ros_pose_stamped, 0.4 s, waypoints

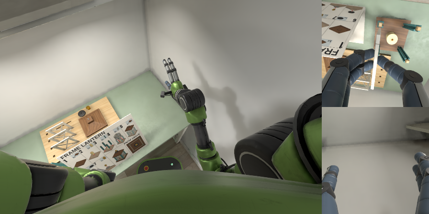R 529 -101 445, 96 25 -7, 7 2 100, 126, tips 0 -75 146, 12 74 147, -12 74 147. L 151 558 317, 4 -7 -100, -48 87 -8, 1, tips 0 10 145, 12 -8 147, -12 -8 147. Base. Head -8 64. Camera 93 -8 977, 43 -6 -90, -14 -99 0
right_pose: {position: {x: 0.5287, y: -0.1005, z: 0.4454}, orientation: {x: 0.447, y: 0.581, z: 0.539, w: 0.415}}
right_gripper: {position: 0.1261}
right_thumb: {thumb_x: 0.0000, thumb_y: -0.0749, thumb_z: 0.1456}
right_index: {index_x: 0.0115, index_y: 0.0737, index_z: 0.1467}
right_middle: {middle_x: -0.0115, middle_y: 0.0737, middle_z: 0.1467}
left_pose: {position: {x: 0.1511, y: 0.5584, z: 0.3167}, orientation: {x: -0.248, y: 0.968, z: -0.040, w: 0.010}}
left_gripper: {position: 0.0009}
left_thumb: {thumb_x: 0.0000, thumb_y: 0.0098, thumb_z: 0.1452}
left_index: {index_x: 0.0115, index_y: -0.0081, index_z: 0.1465}
left_middle: {middle_x: -0.0115, middle_y: -0.0083, middle_z: 0.1467}
base: {forward: 0.0000, left: 0.0000, turn_left: 0.000}
head: {pan: -0.138, tilt: 1.118}

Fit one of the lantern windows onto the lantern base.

right_pose: {position: {x: 0.5289, y: -0.1003, z: 0.4453}, orientation: {x: 0.447, y: 0.581, z: 0.539, w: 0.415}}
right_thumb: {thumb_x: 0.0000, thumb_y: -0.0748, thumb_z: 0.1456}
right_index: {index_x: 0.0115, index_y: 0.0736, index_z: 0.1468}
right_middle: {middle_x: -0.0115, middle_y: 0.0736, middle_z: 0.1468}
left_pose: {position: {x: 0.1517, y: 0.5583, z: 0.3074}, orientation: {x: -0.250, y: 0.967, z: -0.042, w: 0.003}}
left_gripper: {position: 0.0000}
left_thumb: {thumb_x: 0.0000, thumb_y: -0.0014, thumb_z: 0.1407}
left_index: {index_x: 0.0115, index_y: 0.0027, index_z: 0.1417}
left_middle: {middle_x: -0.0115, middle_y: 0.0027, middle_z: 0.1417}
base: {forward: 0.0000, left: -0.0001, turn_left: 0.000}
head: {pan: -0.139, tilt: 1.115}
